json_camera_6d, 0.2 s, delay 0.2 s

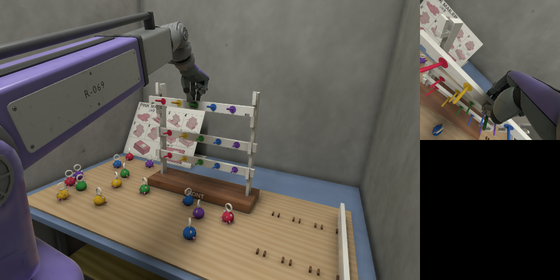R -56 -127 875, 7 97 25, 42 -26 87, 7, tips 16 36 121, 23 59 122, 7 57 123, -8 28 64, -17 31 56. Base. Camera 515, 4 -95 -30
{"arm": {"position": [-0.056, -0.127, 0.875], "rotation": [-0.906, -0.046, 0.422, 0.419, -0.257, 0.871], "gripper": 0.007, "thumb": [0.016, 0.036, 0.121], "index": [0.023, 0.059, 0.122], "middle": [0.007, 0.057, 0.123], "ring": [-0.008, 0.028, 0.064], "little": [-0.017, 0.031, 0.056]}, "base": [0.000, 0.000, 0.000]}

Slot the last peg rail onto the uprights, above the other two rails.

{"arm": {"position": [-0.051, -0.128, 0.878], "rotation": [-0.925, -0.040, 0.378, 0.374, -0.273, 0.886], "gripper": 0.000, "thumb": [0.015, 0.050, 0.116], "index": [0.023, 0.054, 0.121], "middle": [0.006, 0.048, 0.118], "ring": [-0.008, 0.028, 0.063], "little": [-0.017, 0.031, 0.056]}, "base": [0.000, 0.000, 0.000]}
